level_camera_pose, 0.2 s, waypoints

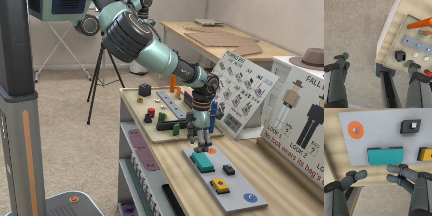R 159 572 968, 1 100 0, 32 -1 -95, 39, tips 0 -31 132, 12 25 130, -12 25 131. L -76 426 1703, 0 100 0, 60 0 -80, 126, tips 0 75 145, 12 -74 147, -12 -74 147. Base. Camera 643, 3 41 91, 100 -8 0
R540643492501600500532499405039t500500500i500500500m500500500 L481606676500600500560500420126t500500500i500500500m500500500 B500500500

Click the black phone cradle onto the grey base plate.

R533643506500600500533500406021t500508495i500496498m500496498
